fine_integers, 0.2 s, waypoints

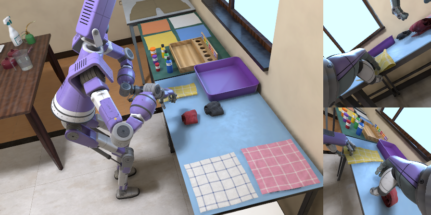R 412 -141 863, 5 4 -100, 74 67 6, 46, tips 15 16 124, 21 77 125, 4 77 125, -13 78 122. L 379 57 765, 54 0 -84, -84 0 -54, 23, tips 15 -32 124, 21 -64 126, 4 -76 126, -13 -62 122. Base. Camera 278 -1318 1876, 6 75 -66, 97 -20 -13
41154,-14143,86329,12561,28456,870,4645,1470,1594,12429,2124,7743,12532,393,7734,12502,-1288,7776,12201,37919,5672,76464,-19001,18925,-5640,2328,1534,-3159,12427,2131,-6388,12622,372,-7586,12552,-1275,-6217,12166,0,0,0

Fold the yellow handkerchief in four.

41143,-14124,86321,12561,28457,868,4679,1484,1568,12430,2120,7742,12532,397,7742,12498,-1285,7797,12204,38027,5602,76717,-19324,19263,-5133,877,1534,-3459,12427,2131,-5688,12522,372,-7086,12552,-1275,-5817,12166,-13,1,1
